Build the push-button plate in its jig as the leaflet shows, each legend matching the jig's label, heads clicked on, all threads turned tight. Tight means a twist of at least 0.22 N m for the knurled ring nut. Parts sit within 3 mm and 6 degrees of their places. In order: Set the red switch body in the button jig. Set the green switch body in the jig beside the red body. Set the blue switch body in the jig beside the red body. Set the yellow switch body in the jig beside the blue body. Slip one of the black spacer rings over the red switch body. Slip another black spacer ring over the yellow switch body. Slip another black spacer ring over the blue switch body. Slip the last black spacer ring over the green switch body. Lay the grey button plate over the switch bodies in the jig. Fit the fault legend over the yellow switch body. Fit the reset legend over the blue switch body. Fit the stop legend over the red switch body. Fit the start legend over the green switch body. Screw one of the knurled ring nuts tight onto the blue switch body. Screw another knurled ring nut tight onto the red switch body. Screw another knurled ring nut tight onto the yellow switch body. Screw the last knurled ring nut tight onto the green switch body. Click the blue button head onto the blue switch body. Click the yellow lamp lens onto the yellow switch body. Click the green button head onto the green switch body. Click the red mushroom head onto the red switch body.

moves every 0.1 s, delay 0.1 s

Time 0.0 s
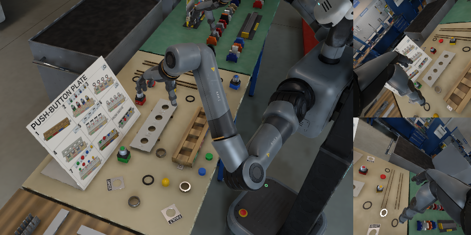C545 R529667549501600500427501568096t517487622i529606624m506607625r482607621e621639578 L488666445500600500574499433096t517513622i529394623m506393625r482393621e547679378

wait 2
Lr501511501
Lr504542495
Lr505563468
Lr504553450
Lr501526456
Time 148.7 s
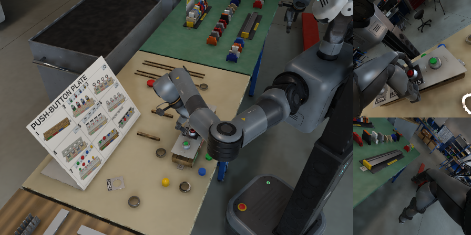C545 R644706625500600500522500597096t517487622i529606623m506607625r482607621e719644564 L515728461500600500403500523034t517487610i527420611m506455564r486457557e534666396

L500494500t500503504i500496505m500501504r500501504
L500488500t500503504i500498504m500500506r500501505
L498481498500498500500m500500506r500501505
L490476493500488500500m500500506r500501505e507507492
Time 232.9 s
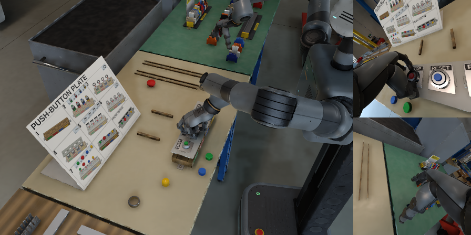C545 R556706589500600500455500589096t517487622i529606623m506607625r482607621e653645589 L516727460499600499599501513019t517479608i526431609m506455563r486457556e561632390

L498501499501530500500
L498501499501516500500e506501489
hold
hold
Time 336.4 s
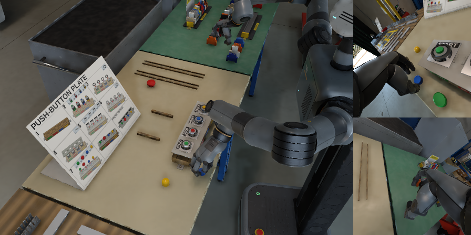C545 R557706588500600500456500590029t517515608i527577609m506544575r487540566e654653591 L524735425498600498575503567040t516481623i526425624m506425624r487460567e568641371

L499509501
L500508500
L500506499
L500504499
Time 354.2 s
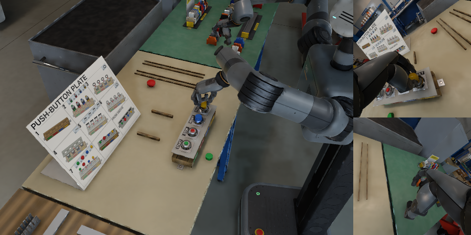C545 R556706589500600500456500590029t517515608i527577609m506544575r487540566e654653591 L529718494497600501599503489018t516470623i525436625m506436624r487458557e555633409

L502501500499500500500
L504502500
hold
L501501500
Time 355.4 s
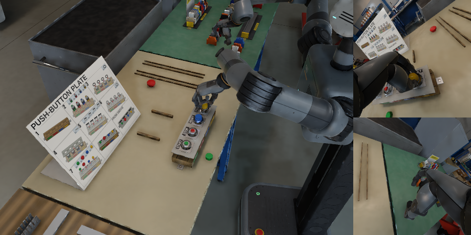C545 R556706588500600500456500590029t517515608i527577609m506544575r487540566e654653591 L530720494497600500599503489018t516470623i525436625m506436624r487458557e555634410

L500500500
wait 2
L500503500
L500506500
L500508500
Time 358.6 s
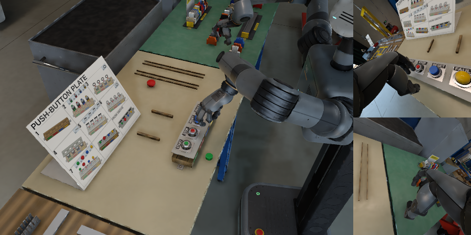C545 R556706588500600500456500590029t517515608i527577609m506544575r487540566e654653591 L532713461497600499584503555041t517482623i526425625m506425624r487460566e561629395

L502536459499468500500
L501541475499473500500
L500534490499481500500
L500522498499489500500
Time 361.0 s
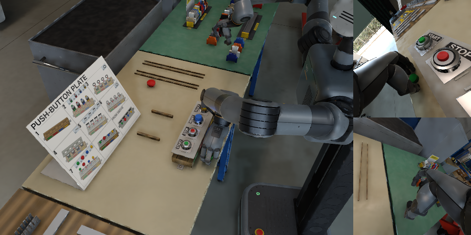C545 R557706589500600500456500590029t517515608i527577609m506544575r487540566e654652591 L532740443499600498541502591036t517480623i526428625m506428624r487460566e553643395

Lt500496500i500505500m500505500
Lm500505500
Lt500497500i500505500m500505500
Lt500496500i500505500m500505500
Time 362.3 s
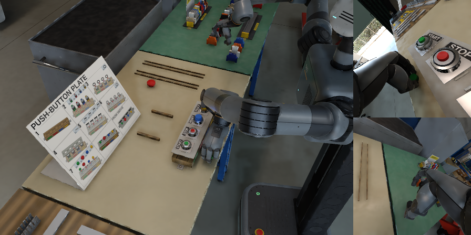C545 R556706588500600500456500590029t517515608i527577609m506544575r487540566e654652591 L532740442499600498541502591017t517472623i525438624m506439624r487460563e553643396

Lr500500497
hold
hold
Lt504464484r500499498
hold
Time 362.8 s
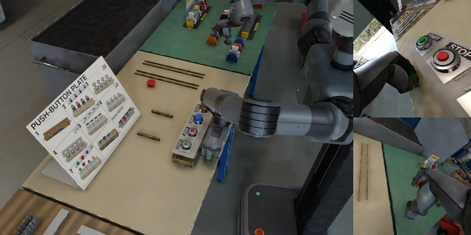C545 R556706588500600500456500590029t517515608i527577609m506544575r487540566e654652591 L532740442499600498541502591017t517472623i525438624m506439624r487460559e553643396

hold
Lr500499499
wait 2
L500499500
L500497500
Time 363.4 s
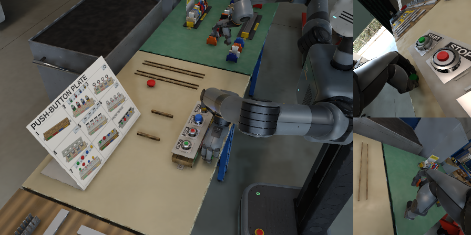C545 R556706588500600500456500590029t517515608i527577609m506544575r487540566e654652591 L532740442499600498541502591017t516471623i525438624m506439624r487458557e553643396

L500493500
L500489500
L500481500500503500500
L499473500500507500500
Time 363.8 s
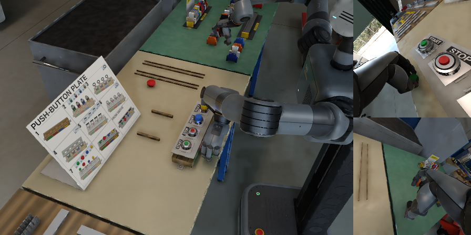C545 R556706589500600500456500590029t517515608i527577609m506544575r487540566e654652591 L532736443499600498542502591017t516471623i525438624m506439624r487458557e554642395

L490463501500519500500
L478458502500531500500
L464466503500537500500
L455479504499537500500
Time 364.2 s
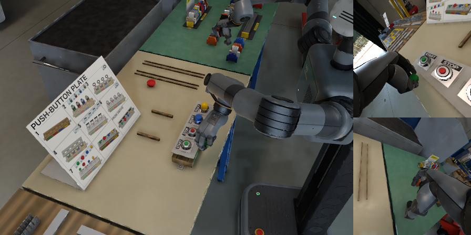C545 R556706589500600500456500590029t517515608i527577609m506544575r487540566e654652591 L527722443498600499564502576017t516471623i525438624m506439624r487458557e561634387

L461493504499529500500
L473502503500519500500
L487504502501510500500
L496503500
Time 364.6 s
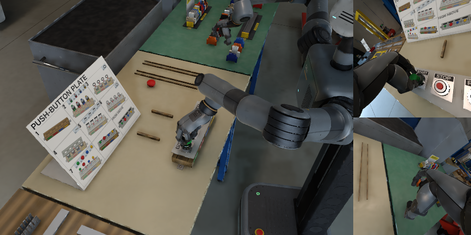C545 R556706588500600500456500590029t517515608i527577609m506544575r487540566e654652591 L510718445498600499591503541017t516471623i525438624m506439624r487458557e565634379

L500502500
Le500497503
hold
hold
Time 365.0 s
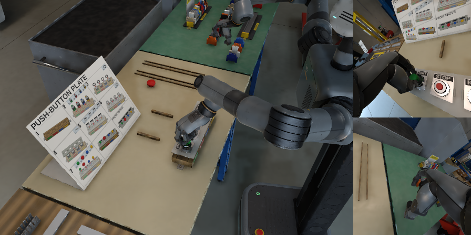C545 R557706588500600500456500590029t517515608i527577609m506544575r487540566e654652591 L510718445497600499592503540017t516471623i525438624m506439624r487458557e565634379

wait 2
L499501500
L499502500499500500500
L499503501
L499504500
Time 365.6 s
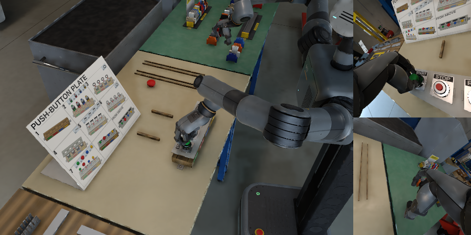C545 R556706588500600500456500590029t517515608i527577609m506544575r487540566e654652591 L510719445497600499592503540017t516471623i525438624m506439624r487458557e565634380

L500504500
L500503499
L500502500
L500502500
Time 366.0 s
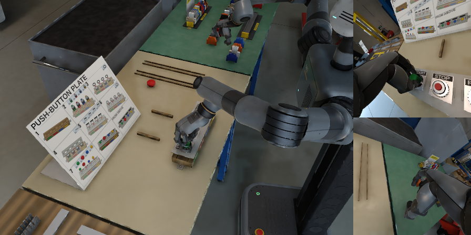C545 R556706588500600500456500590029t517515608i527577609m506544575r487540566e654652591 L510720445497600498592503540017t516471623i525438624m506439624r487458557e564635380

hold
hold
Lt506464484i498520492r500499499
hold
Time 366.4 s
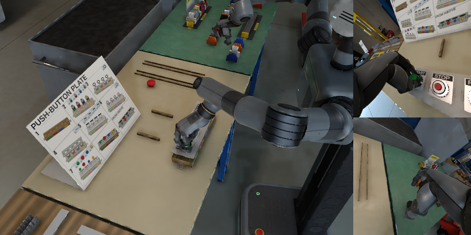C545 R556706589500600500456500590029t517515608i527577609m506544575r487540566e654652591 L510721445497600498592503540017t516471623i525438624m506439624r487458557e564635381

L500501500
L500503500
L500506500
L500508500
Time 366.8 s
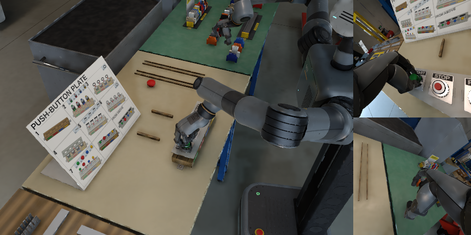C545 R557706588500600500456500590029t517515608i527577609m506544575r487540566e654652591 L510721445497600499592503540017t517471623i525438624m506439624r486457556e564635381

L500511500
L500513500
L500515499
L499516499
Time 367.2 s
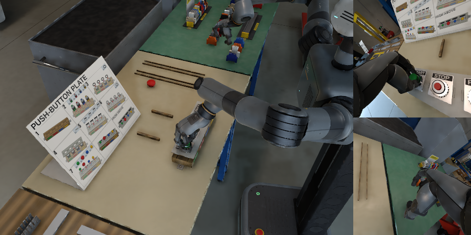C545 R557706588499600500456499590029t517515608i527577609m506544575r487540566e654652591 L510721445496600499592504540016t517471623i525438624m506439624r486457556e564635381

hold
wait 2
Rt500500501i500501502
Rt500496507i500507509m500501511
Rt500487514i501517515m500515534
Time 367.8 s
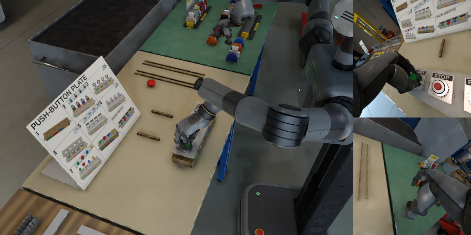C545 R557706588499600500456499590029t517515608i527578611m506544575r487540566e654652591 L510722445496600499592504540016t517471623i525438624m506439624r486457556e564636381

Rt500476513i502522512m500545546
Rt500476507i501517505m500558537
Rm500548516
Ri501505499m500526502
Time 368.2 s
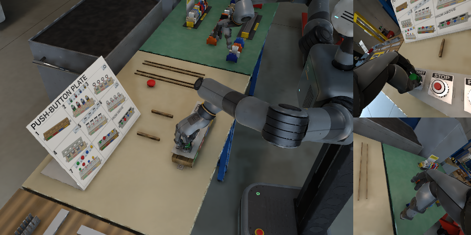C545 R557706588499600500456499590089t517491623i529602624m506591625r487540566e654652591 L510722445496600499592504540016t517471623i525438624m506439624r486457556e564636381

Rm500510499
hold
hold
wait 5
R488504497500499500500t500509502i500498501m500497500 L500509500t503472490i499515495m500514494
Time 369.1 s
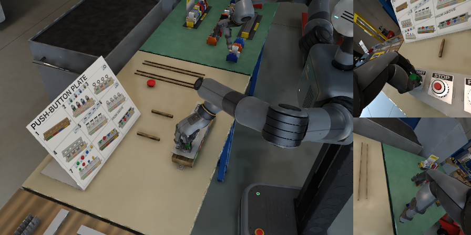C545 R557706588499600500456499590096t517487622i529606623m506607625r487540566e654652591 L510722445496600499592504540016t517471623i525438624m506439624r486457556e564636381

R478506492500498500500t500514502i499492501m500492500 L500504500t501490498i500505499m500505499
R466509486500496499500t500516501i499489501m500488500 L499503500t500501500i500500499m500500499
R458511482500495500500t500512500i499488500m500488500 L500502500t500501500i500499500m500499500
R451513479501494500500t500510500i499489500m500488500 L500502500t500501500i500498500m500498500
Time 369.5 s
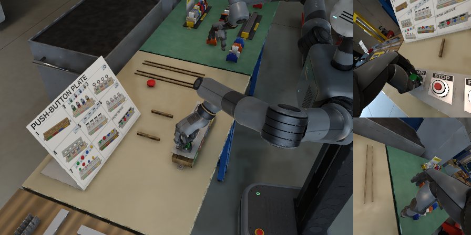C545 R549708585500600500453500588083t517500624i528598625m506600625r487540566e645648592 L510721445497600498592503540019t517473623i525437625m506438625r486457556e564635381

R446515476501493501500i499488500m500488500 L500500500t500501500i500498500m500498500
R443515475500492501500t500506500i500495500m500493500 L500498500t500505500i501494500m500494500r500501502
R443515475500492501500t500514499i500497500m500498500r500500499e441491482 L500494499t500510500i501488500m500488500r500501505
R445515476500493501500t500501500i500498500m500498500r500500501 L501487497t500508500i501490500m500489500r500501505
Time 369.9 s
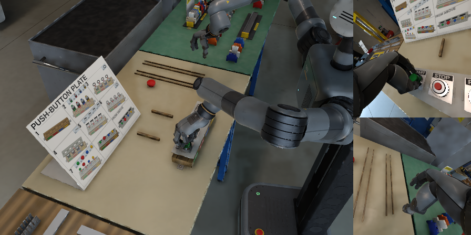C545 R527715576500600501445499583059t517510624i527585625m506585625r487540566e620642589 L510721445497600498592503540025t517475623i525434625m506434624r486457556e564635380

R445514476501493501500t500503500i500496500m500496500r500500501 L502482491500499500500t500504500i501495500m500494500r500501505
R445514475501493501500t501516497i499488499m500487498r500500498 L506483475500496500500r500501505
R444515475500492502500t500499500i500499500m500499500r500499500 L510486458501492499500t500499500r500501505
R444515475500492502500t500494500i500501500m500501500r500499500 L512490445501490499500
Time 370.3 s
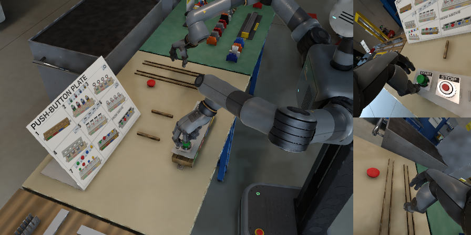C545 R503721565500600502436499577046t517518623i527580625m506580624r487540566e596642578 L511714440497600498591503542041t517482623i526425625m506424624r487459563e569634375

R445514476500493502500m500504501r500500501 L514492438500489499500
R451514479500494501500 L515494436500489499500
R459514483501495501500t500498500 L515494437501489499500
R472513489501496502500 L515493436500489499500
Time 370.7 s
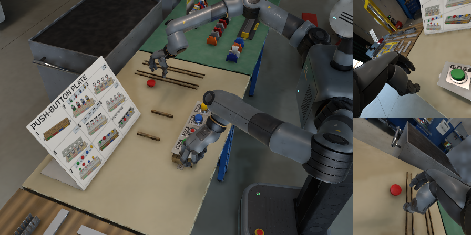C545 R482727556499600501429498571052t517513624i527581625m506581625r487540566e578652565 L516711417498600499584502554040t517482623i526425625m506424624r487459566e587639357

R484510494 L515494437500489499500
R494506499500499501500 L514494444500490499500
R498503500 L511495452500491499500
L508497465500494499500e525516494
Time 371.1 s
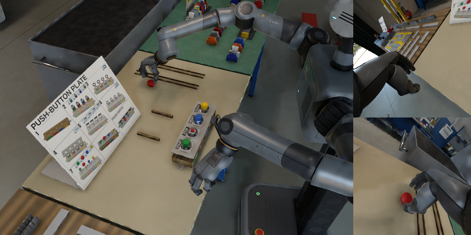C545 R471732551498600502426497567053t517512623i527581625m506581625r487540566e572658558 L523708387499600500573500568040t517481623i526425625m506424624r487459566e609649346

L505498476499496500500
L502499489
hold
L499500501500500500500
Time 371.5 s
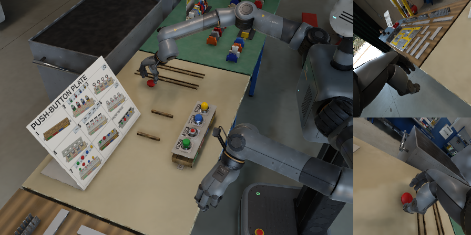C545 R471733551498600502426497567053t517512623i527581625m506581625r487540566e572658558 L525707376500600500568500573040t517481623i526425625m506424624r487459566e618654345

hold
R501501500 L500500500
R502505500
R503510500
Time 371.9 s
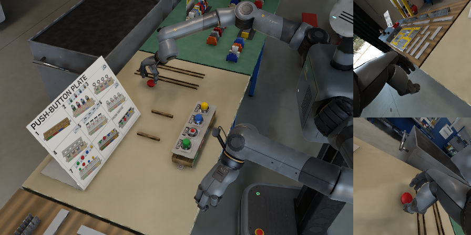C545 R471733551498600502426497567053t517512623i527581625m506581625r487540566e572658559 L525707376500600500568500573040t517481623i526425625m506424624r487459566e617654345

R503512500
R501512500
R500511500
R500511500
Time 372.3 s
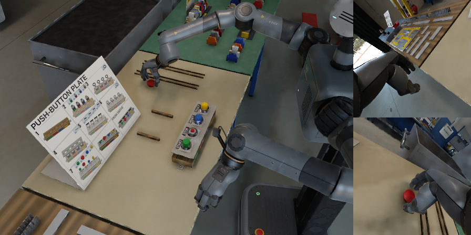C545 R472737551498600502426497567053t517512623i527581625m506581625r487540566e572659559 L525707376500600500568500573040t517481623i526425625m506424624r487459566e617654345

R500507500
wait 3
R500501500
hold
hold
R500499500t500505500i500495500m500495500
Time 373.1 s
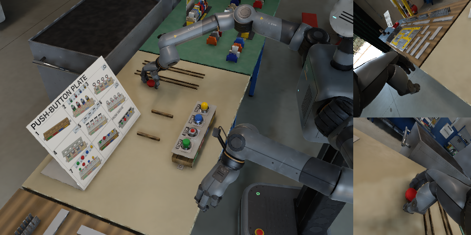C545 R472740551498600502426497567053t517512623i527581625m506581625r487540566e571661558 L525707376500600500568500573040t517481623i526425625m506424624r487459566e617654345

R500497500
R500496500t500505500i500495500m500495500
R501497500t500504500i500495500m500495500
R501498500t500504500i500495500m500495500
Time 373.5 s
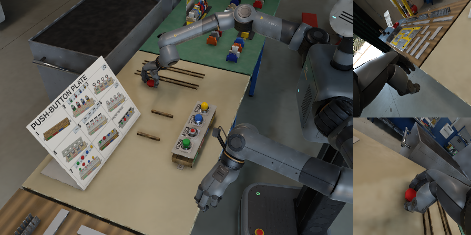C545 R472740551498600502426497567044t517516624i526576625m506576625r487540566e572661558 L525707376500600500568500573040t517481623i526425625m506424624r487459566e617654345

Rt500504500i500495500m500495500
Rt500504500i500495500m500495500
Rt500500499i500499500m500499500
Rt501514498i500494499m500494498r500500499
Rt502529492i499488497m500488495r500500497
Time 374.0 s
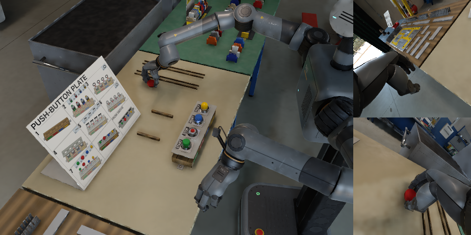C545 R472739551498600502426497567036t517519624i526571625m506571625r487540566e572660558 L525707376500600500568500573040t517481623i526425625m506424624r487459566e617654345

Rt504539487i499482495m500482493
Rt504536487r500500497
Rt505537486i498480494m500480492r500500497
hold
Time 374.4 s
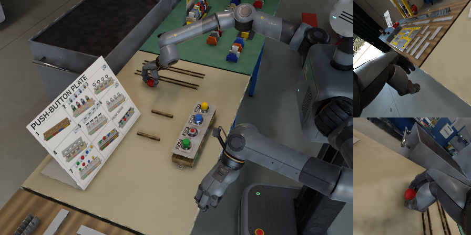C545 R472739551498600502426497567032t516522623i526571625m506571624r487540563e572660558 L525707376500600500568500573040t517481623i526425625m506424624r487459566e617654345

Rr500500497
R500499500
R500497500r500500497
R500493500
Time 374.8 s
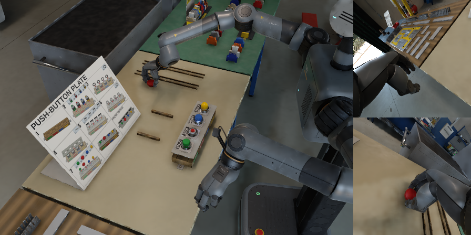C545 R472739551498600502426497567032t517522623i526571625m506571624r487540560e572660558 L525707376500600500568500573040t517481623i526425625m506424624r487459566e617654345

R500490499
R502488494r500501499
R504487486500498500500
R507488472500495500500
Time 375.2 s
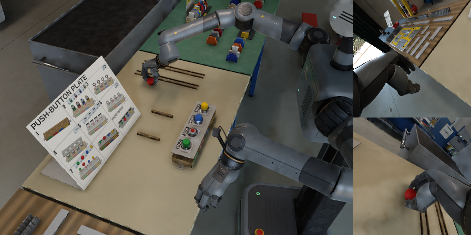C545 R472736550498600502426497567032t517522623i526571625m506571624r487541558e572658559 L525707376500600500568500573040t517481623i526425625m506424624r487459566e617654345

R510489459500493500500r500501499
R512489449500491500500e500484492
R514488444500490500500e498484489
R515489442500489500500e497486487
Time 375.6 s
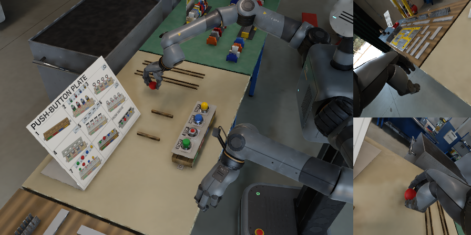C545 R476731534497600502420497560032t517522623i526571625m506571624r487542557e573653557 L525707376500600500568500573040t517481623i526425625m506424624r487459566e617654345

R515489442500489500500
R517489443500489499500
R520488445499490499500
R526489447499490500500
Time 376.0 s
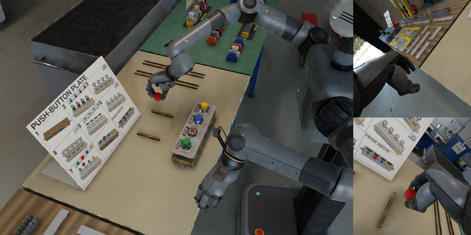C545 R483726509497600502411497546032t517522623i526571625m506571624r487542557e571647551 L525707376500600500568500573040t517481623i526425625m506424624r487459566e617654345

R531489449500489500500
R535489450500489500500
R536489452500489500500
R537489454500489500500
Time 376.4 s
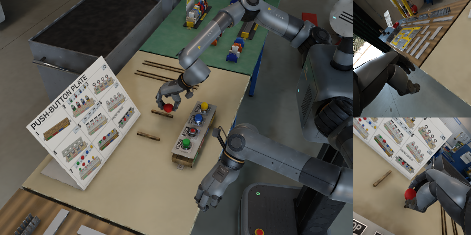C545 R494722490497600501406497533032t517522623i526571625m506571624r487542557e571642546 L525707376500600500568500573040t517481623i526425625m506424624r487459566e617654345

R537490454500490499500
R534492459500491499500
R529495465500492500500
R520499476500494500500
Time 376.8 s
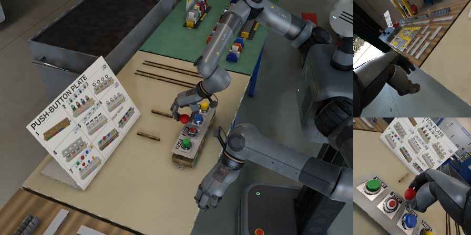C545 R510717470497600501402497518032t517522623i526571625m506571624r487542557e571637540 L525707376500600500568500573040t517481623i526425625m506424624r487459566e617654345

R511504486
R504504494
R501503498
hold
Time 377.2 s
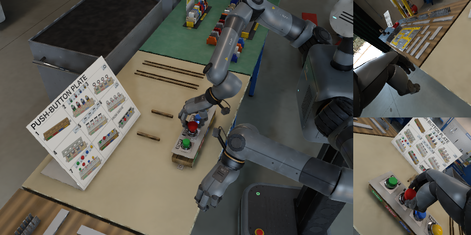C545 R517717460497600501401497511032t517522623i526571625m506571624r487542557e570637536 L525707376500600500568500573040t517481623i526425625m506424624r487459566e617654345

hold
R500500501
hold
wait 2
R500502501
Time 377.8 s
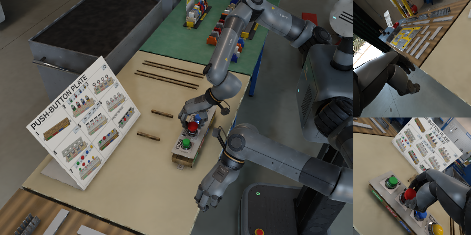C545 R517718461497600500401497511032t517522623i526571625m506571624r487542557e570637536 L525707376500600500568500573040t517481623i526425625m506424624r487459566e617654345

R499504501499500500500
R499504501
R500503501
R501503500
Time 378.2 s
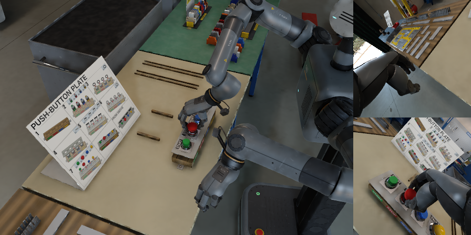C545 R517719461497600500401497512032t517522623i526571625m506571624r487542557e570638536 L525707376500600500568500573040t517481623i526425625m506424624r487459566e617654345

R501504500
hold
R500505500
hold
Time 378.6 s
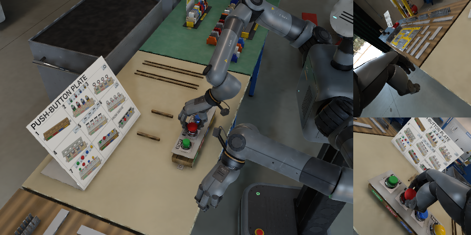C545 R517719461497600499401497512032t517523623i526571625m506571624r487542557e570638536 L526707376500600500568500573040t517481623i526425625m506424624r487459566e617654345

hold
R500500500
R501495500
R500495499
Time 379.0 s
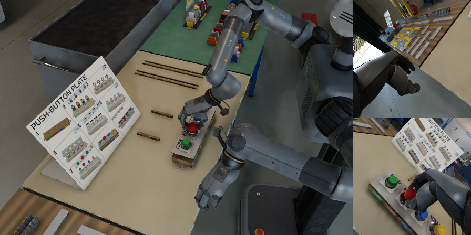C545 R517719461497600499401497512032t517523623i526571625m506571624r487542557e570638537 L525707376500600500568500573040t517481623i526425625m506424624r487459566e617654345

hold
R501499500
hold
hold
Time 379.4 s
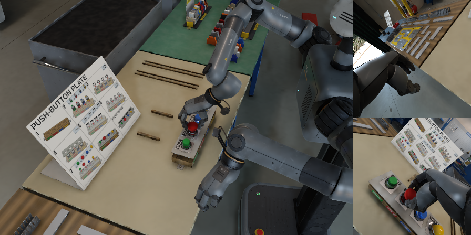C545 R517718461497600500401497511032t517522623i526571625m506571624r487542557e570637537 L525707376500600500568500573040t517481623i526425625m506424624r487459566e617654345

hold
R500501500501500499500
R500503500
R500504500
R500504500
R500503500e500498498
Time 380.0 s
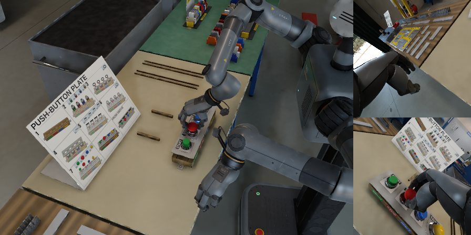C545 R517719461498600501401498511032t517522623i526571625m506571624r487542557e570638536 L525707376500600500568500573040t517481623i526425625m506424624r487459566e617654345

R501503500
R500503501
R500503501
hold
